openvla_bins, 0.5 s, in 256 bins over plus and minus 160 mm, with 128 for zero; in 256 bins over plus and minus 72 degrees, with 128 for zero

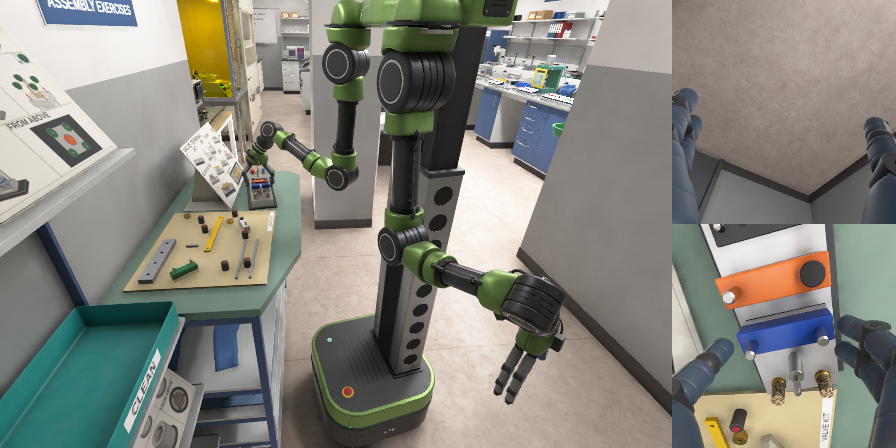R -331 -176 1417, -3 86 51, 99 -4 12, 83, tips 0 -50 146, 12 50 147, -12 49 147. L 389 307 677, 4 88 47, 81 -30 50, 126, tips 0 75 145, 12 -74 147, -12 -74 147. Base. Camera 649, 2 -86 -51

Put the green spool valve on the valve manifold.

114 132 59 129 119 119 168 128 128 128 128 128 128 128 128 128 128 128 128 128 128 128 255 128 128 128 128 128 128 128 128 128 128 128 128
